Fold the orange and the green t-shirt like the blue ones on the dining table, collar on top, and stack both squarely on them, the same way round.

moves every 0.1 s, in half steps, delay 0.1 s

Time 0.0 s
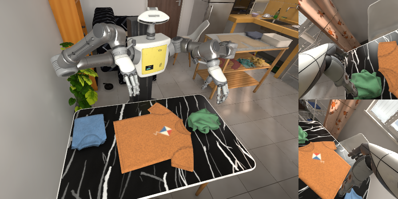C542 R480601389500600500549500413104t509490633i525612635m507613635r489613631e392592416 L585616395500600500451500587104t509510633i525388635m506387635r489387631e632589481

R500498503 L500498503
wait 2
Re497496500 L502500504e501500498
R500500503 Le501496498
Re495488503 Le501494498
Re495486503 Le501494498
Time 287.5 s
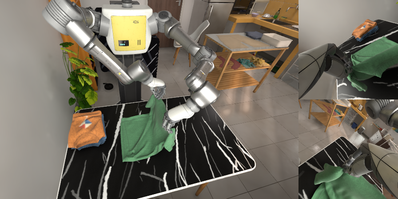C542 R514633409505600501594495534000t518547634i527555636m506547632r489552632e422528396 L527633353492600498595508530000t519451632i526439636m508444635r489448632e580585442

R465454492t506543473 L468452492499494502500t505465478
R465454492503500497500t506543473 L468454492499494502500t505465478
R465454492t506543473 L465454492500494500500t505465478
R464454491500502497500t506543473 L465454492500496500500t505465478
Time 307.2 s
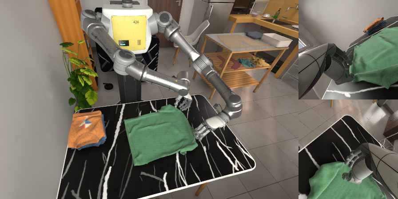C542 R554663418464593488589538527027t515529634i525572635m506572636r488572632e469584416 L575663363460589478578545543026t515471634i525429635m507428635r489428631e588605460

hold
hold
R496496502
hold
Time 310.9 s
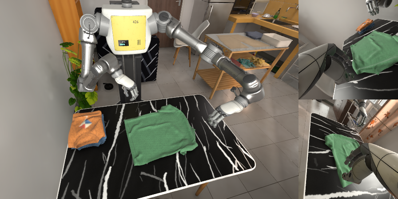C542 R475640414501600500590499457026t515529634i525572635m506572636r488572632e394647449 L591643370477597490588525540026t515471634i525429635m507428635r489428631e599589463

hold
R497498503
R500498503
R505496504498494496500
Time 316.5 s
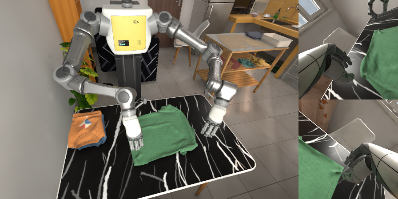C542 R490650341500600500532500405026t515529634i525572635m506572636r488572632e400601402 L577648360491599490542512590026t515471634i525429635m507428635r489428631e604593474

R503516487 L470508483504464495500
R503516487 L470508483504464495500
R503514487 L470508483504464495500
R503514487 L471508482504464495500
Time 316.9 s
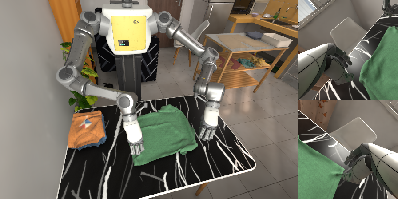C542 R491654338500600500532500405026t515529634i525572635m506572636r488572632e402602403 L572651356496600492517509598026t515471634i525429635m507428635r489428631e599599471

R502516488 L473512483504464495500
R502528491e517506501 L470530486505464497500
R501538493 L469550490507464498500
R501542493 L469560490506464499500
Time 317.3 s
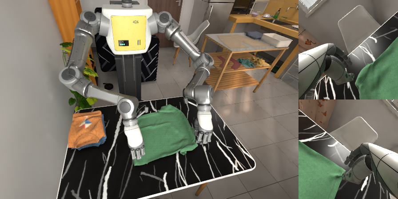C542 R492659335500600500532500405026t515529634i525572635m506572636r488572632e405603403 L566655352500600495491505599026t515471634i525429635m507428635r489428631e591607465

R501542496 L471558492506466499500
R500524497 L481536498504480498500e464516478
hold
R499498504
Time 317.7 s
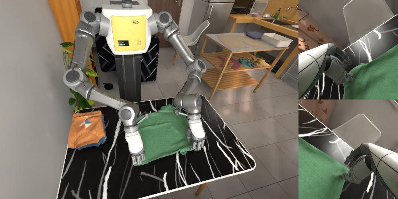C542 R492668333500600500532500405026t515529634i525572635m506572636r488572632e408607404 L561666350500600500469500595026t515471634i525429635m507428635r489428631e581614460

L499498502
hold
R497500500 L497500500
R497508500 L499508502500498500500
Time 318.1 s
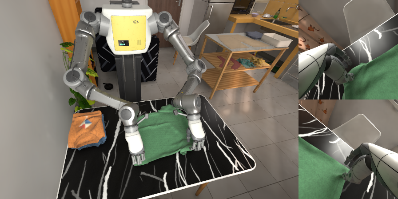C542 R492668334500600500532500405026t515529634i525572635m506572636r488572632e408607405 L561666351500600500469500595026t515471634i525429635m507428635r489428631e581614460

R499518502 L500518503
R500522503 L500524503
R499522502 L499524502
R497520500 L499524502
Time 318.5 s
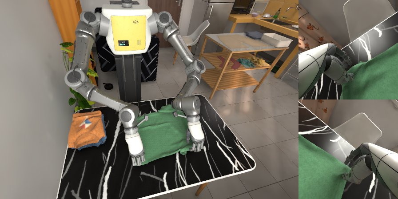C542 R492671334500600500532500405026t515529634i525572635m506572636r488572632e409608405 L561670350500600500468500595026t515471634i525429635m507428635r489428631e579615460

R499520502501502498500 L499522502
R499512502 L499512502
hold
L499498502
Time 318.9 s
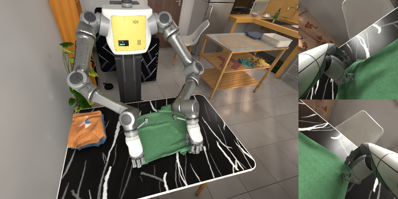C542 R492676333500600501531501405026t515529634i525572635m506572636r488572632e410610407 L561675350500600500468500595026t515471634i525429635m507428635r489428631e578617460

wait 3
L500498500
hold
hold
L499498502
hold
hold
R499500502 L499498502
R499502502 L499500502
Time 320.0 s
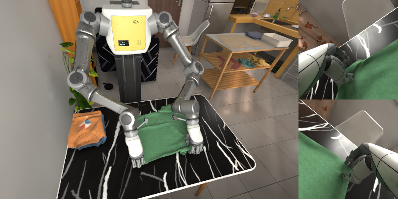C542 R492675333500600501531501405026t515529634i525572635m506572636r488572632e410610407 L561675350500600500468500595026t515471634i525429635m507428635r489428631e577617460

R500504503 L499502502
R499504502
R499504502 L499500502
R497504503 L499500502
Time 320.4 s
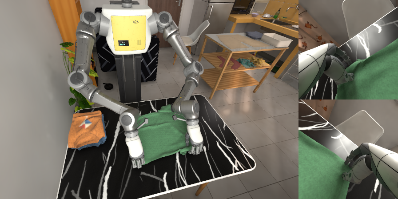C542 R492677333500600501531501405026t515529634i525572635m506572636r488572632e411611407 L561675350500600500468500595026t515471634i525429635m507428635r489428631e577617460

R497506503 L499502502t500499500
hold
L499502502
hold
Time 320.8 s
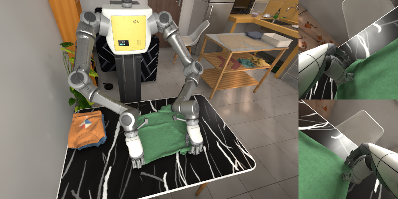C542 R492677333500600501531500405026t515529634i525572635m506572635r488572632e411611407 L561676350500600500468500595025t515470634i525429635m507428635r489428631e577618460

Ri499500500
hold
Rm501501500
R497504503500500500500
Lt500500501
R499504502
hold
Rt500503500i501498500m500498500r500497500 Lt501497500i500503500m500503500r500503500
Rt501505500i501496500m499496500r500494500 L499502502t501493500i500505500m500505500r500505500
